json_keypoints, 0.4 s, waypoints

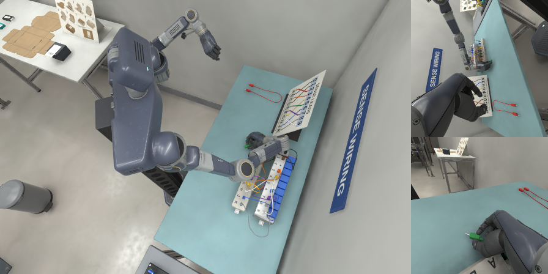R 444 -64 14, -50 -4 -86, -9 100 0, 4, tips 16 34 123, 16 61 125, 6 44 74, -10 40 65, -21 39 59. L 400 370 309, 56 -10 -82, 17 99 0, 9, tips 15 -30 124, 15 -64 126, 7 -44 74, -10 -40 66, -21 -38 59. Base. Camera 215 -545 1222, 0 45 -89, 96 -24 -12
{"right": {"points": [504.7, -59.3, 117.1, 445.4, -76.1, 13.5, 443.3, -52.6, 13.5], "thumb": [16.3, 33.8, 123.3], "index": [15.8, 61.1, 124.5], "middle": [6.3, 43.5, 73.8], "ring": [-9.9, 40.3, 65.2], "little": [-21.4, 39.2, 58.9]}, "left": {"points": [332.9, 381.9, 408.1, 402.6, 384.5, 309.3, 397.6, 355.8, 309.3], "thumb": [14.8, -29.9, 124.0], "index": [15.1, -64.4, 125.5], "middle": [6.5, -43.7, 73.8], "ring": [-9.9, -40.0, 66.0], "little": [-21.4, -38.4, 59.1]}, "base": [0.0, 0.0, 0.000]}

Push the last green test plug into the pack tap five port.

{"right": {"points": [504.1, -60.6, 114.8, 444.9, -76.6, 11.1, 443.0, -55.0, 11.1], "thumb": [14.6, 35.4, 124.2], "index": [15.7, 58.6, 125.2], "middle": [6.2, 43.4, 74.4], "ring": [-9.8, 40.4, 65.7], "little": [-21.1, 39.3, 59.1]}, "left": {"points": [332.7, 381.3, 408.4, 402.5, 384.1, 309.6, 397.4, 355.1, 309.6], "thumb": [14.6, -30.0, 124.2], "index": [15.0, -64.0, 125.4], "middle": [6.5, -43.7, 74.0], "ring": [-10.0, -40.8, 65.4], "little": [-20.8, -38.6, 58.5]}}
